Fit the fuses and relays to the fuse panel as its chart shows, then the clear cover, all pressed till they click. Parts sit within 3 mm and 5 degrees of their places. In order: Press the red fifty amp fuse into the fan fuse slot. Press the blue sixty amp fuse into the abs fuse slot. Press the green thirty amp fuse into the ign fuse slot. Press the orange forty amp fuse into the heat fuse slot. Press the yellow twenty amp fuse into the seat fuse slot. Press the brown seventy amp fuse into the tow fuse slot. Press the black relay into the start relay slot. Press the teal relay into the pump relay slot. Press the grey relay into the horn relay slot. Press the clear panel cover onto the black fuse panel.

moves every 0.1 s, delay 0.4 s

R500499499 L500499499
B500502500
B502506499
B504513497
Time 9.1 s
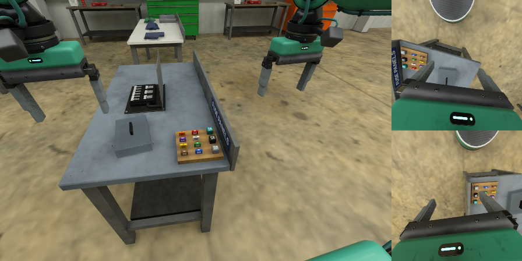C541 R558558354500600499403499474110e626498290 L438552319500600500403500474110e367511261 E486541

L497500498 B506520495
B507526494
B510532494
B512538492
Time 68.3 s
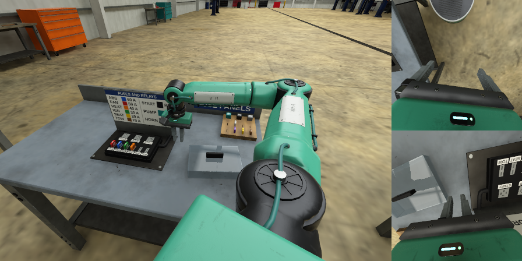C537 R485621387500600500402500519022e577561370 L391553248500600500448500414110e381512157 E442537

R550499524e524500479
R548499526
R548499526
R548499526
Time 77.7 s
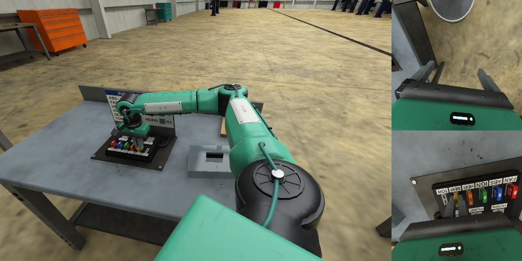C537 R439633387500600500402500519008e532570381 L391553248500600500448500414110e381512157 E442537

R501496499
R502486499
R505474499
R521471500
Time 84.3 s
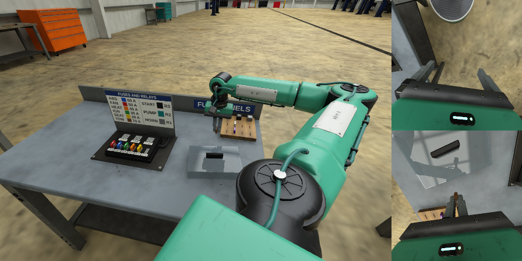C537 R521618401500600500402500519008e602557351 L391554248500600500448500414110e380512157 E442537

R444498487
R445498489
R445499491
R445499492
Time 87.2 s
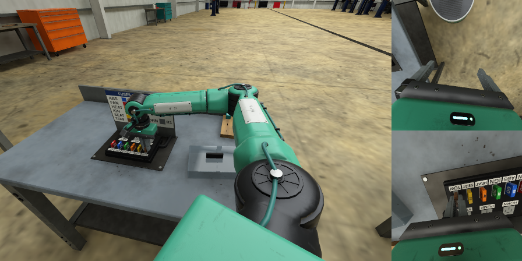C537 R447634386500600500402500519008e540570381 L391553248500600501448500414110e381512157 E442537

R501500499500500499511
R501499499
hold
hold
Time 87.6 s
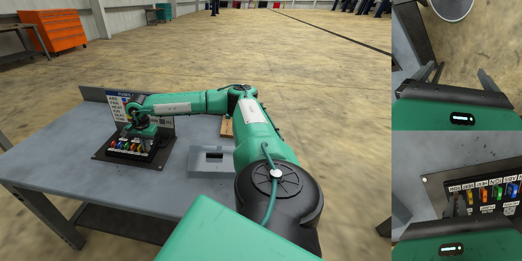C537 R446634386500600500402500519008e539570381 L391553249500600501448501414110e380512158 E442537

R501494498
R501484499
R505473499
R523471498
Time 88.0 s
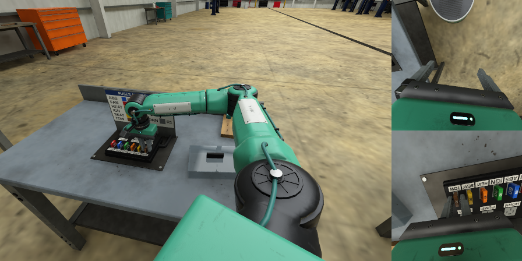C537 R447634385501600500402501519019e540570380 L392553248500600500448500414110e381512157 E442537

R542476498
R554485498
R557492498
R557497500
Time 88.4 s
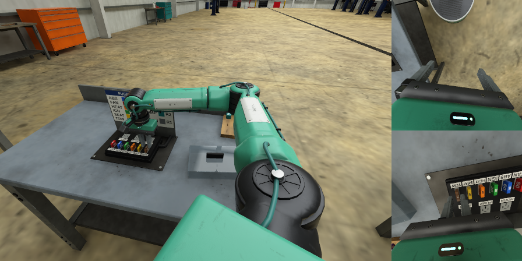C537 R449627385500600500402500519019e541568380 L392553248500600500448500414110e381512157 E442537

R556499504500500500503
R555499508
R554499513500500500505
R552499520
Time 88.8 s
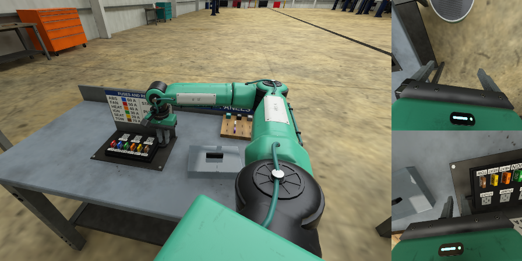C537 R467621385500600500402500519019e560564376 L392553248500600501448500414110e381512157 E442537

R550499526500500499506e530495481
R547499532e524498483
R543499534500500500506e517499487
R541499537
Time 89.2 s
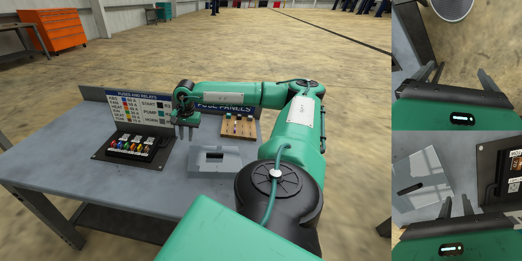C537 R490621389500600500402500519026e581560367 L391553248500600500448500414110e381512157 E442537

R540499539500500500504
R540499540
R540499540501500499503
R539498540
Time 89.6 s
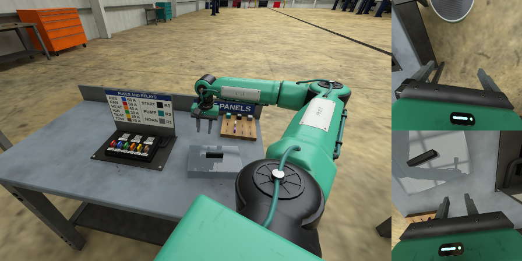C537 R512621404500600500402500519038e593558359 L391553248500600500448500414110e381512157 E442537

R540498540e497502503
R539499539e494505506
R540499540
R539499540
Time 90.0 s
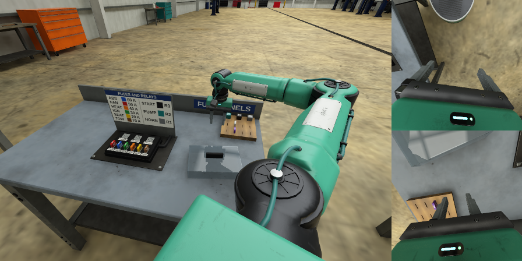C537 R528621422500600500402500519045e595557357 L391553248500600500448500414110e380512157 E442537

R539501540
R538504540
R536507537
R526513526
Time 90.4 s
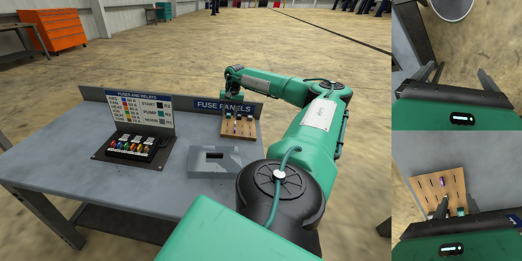C537 R544621439500600500402500519045e593559359 L391553248500600500448500414110e380512157 E442537

R513517513
R504512504
R501503500
hold
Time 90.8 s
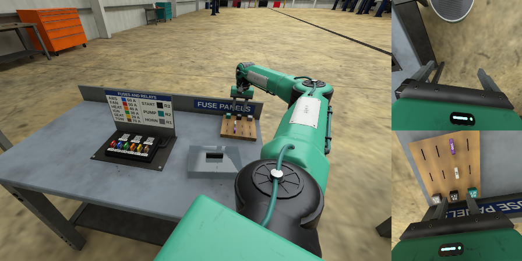C537 R558623454500600499402500519045e585560364 L391553248500600500448500414110e380512157 E442537

hold
hold
hold
hold
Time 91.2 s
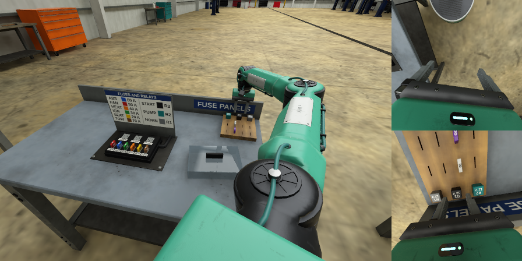C537 R562628457500600500402500519045e582561367 L391553248500600500448500414110e380512156 E442537

R499499499
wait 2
R500498498
hold
R501502498
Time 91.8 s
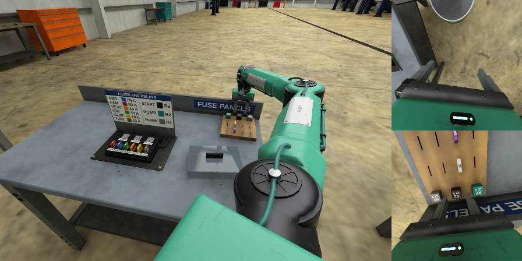C537 R561628457501600500402500519045e582561367 L391553248500600500448500414110e380512156 E442537

R502510498
R501516498
R501517498
R500514498
R500511498
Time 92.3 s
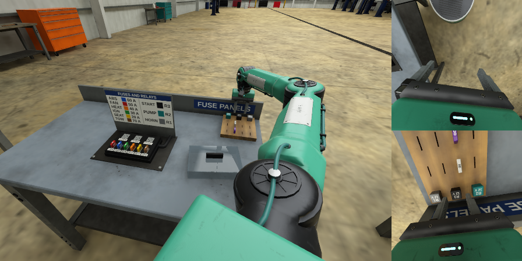C537 R561629457501600500402500519045e582561367 L391553248500600500448500414110e380512156 E442537

R500506498
R500502499
hold
hold
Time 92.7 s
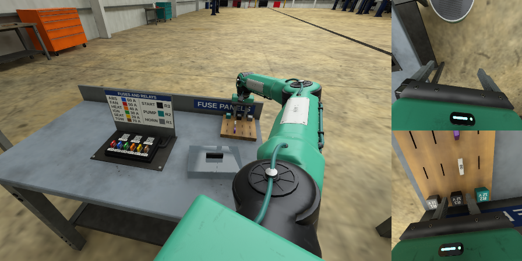C537 R562637457501600500402501519045e581561367 L391553248500600500448500414110e380512156 E442537

R501498498500500500460
R501498498500500500460
R500498498500500500465
hold
